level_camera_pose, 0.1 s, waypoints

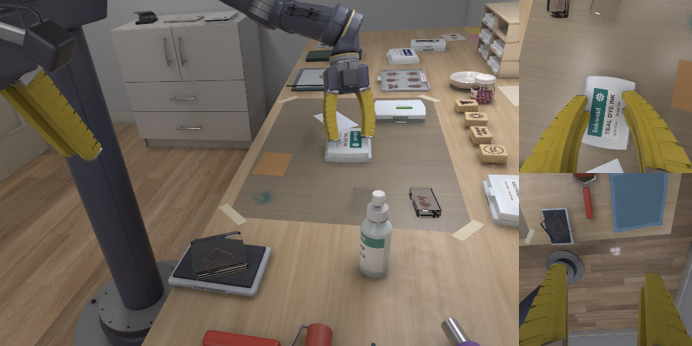R -235 183 308, 0 100 0, -42 0 -91, 110. L 162 410 809, 1 91 -42, -100 -1 -4, 55. Camera 447, -5 51 86, 99 10 0
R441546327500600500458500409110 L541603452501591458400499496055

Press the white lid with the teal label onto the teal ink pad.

L540607452501591458400499497054
